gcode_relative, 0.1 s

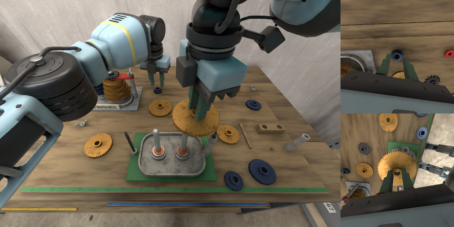R 408 -57 196, 0 -1 -100, -94 -33 0, 23. L 694 57 58, 5 -2 -100, -26 -96 0, 34. Base. Head 0 49. Camera 220 0 395, 66 0 -75, 0 -100 0

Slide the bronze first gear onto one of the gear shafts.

T1 G91 G1 X-4.6 Y4.5 Z-4.9 A0.1 B0.0 C-0.9 S0.2
